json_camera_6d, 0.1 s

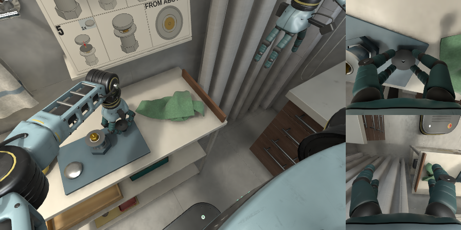R 317 -190 553, 0 57 82, -82 47 -33, 112, tips 19 -66 131, 19 66 131, -19 66 131, -19 -66 131. L -194 36 681, -1 57 82, 67 -61 43, 31, tips 19 24 130, 19 -23 130, -19 -23 130, -19 23 131. Base. Camera 630, 0 -57 -82
{"right": {"position": [0.317, -0.190, 0.553], "rotation": [0.577, 0.669, -0.468, -0.817, 0.471, -0.333], "gripper": 0.112, "thumb": [0.019, -0.066, 0.131], "index": [0.019, 0.066, 0.131], "middle": [-0.019, 0.066, 0.131], "ring": [-0.019, -0.066, 0.131]}, "left": {"position": [-0.194, 0.036, 0.681], "rotation": [-0.744, -0.554, 0.373, 0.668, -0.611, 0.426], "gripper": 0.031, "thumb": [0.019, 0.024, 0.130], "index": [0.019, -0.023, 0.130], "middle": [-0.019, -0.023, 0.130], "ring": [-0.019, 0.023, 0.131]}, "base": [0.000, 0.000, 0.000]}

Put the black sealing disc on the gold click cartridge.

{"right": {"position": [0.317, -0.190, 0.553], "rotation": [0.577, 0.670, -0.467, -0.817, 0.472, -0.332], "gripper": 0.112, "thumb": [0.019, -0.066, 0.131], "index": [0.019, 0.066, 0.131], "middle": [-0.019, 0.066, 0.131], "ring": [-0.019, -0.066, 0.131]}, "left": {"position": [-0.207, 0.022, 0.639], "rotation": [-0.911, -0.341, 0.234, 0.413, -0.750, 0.517], "gripper": 0.016, "thumb": [0.019, 0.020, 0.130], "index": [0.019, -0.016, 0.128], "middle": [-0.019, -0.016, 0.129], "ring": [-0.019, 0.015, 0.129]}, "base": [0.000, 0.000, 0.000]}
